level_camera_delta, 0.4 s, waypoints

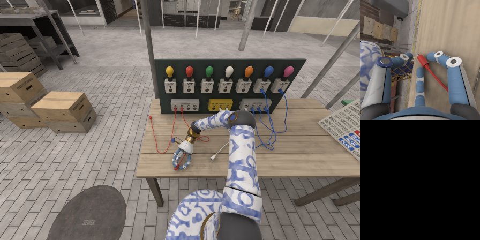R -16 751 368, -47 55 -69, 31 84 45, 35, tips 0 -25 147, 22 13 147, -22 13 147. Base. Head 0 46. Camera 774, 0 72 70, 100 0 0

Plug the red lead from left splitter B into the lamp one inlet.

R500513500500500500494t500504500i496498500m503498500 B500500500
